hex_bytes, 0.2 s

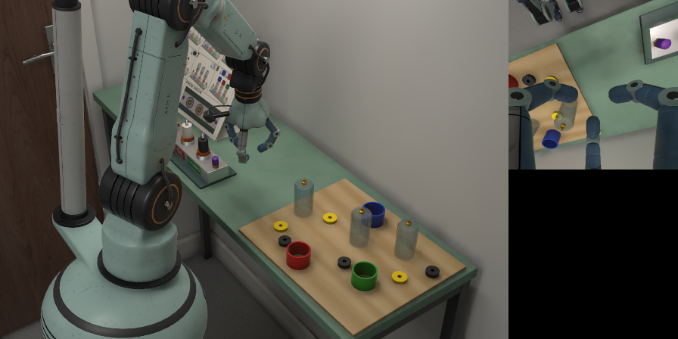R -22 984 1413, -1 100 0, 25 0 97, 41, tips 0 -28 133, 25 14 132, -25 14 133. Base. Camera 1991, -1 59 81, 100 1 0

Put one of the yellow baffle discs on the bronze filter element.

6356B08B07FD7FB8F0B60800800800800800800800800800800800800
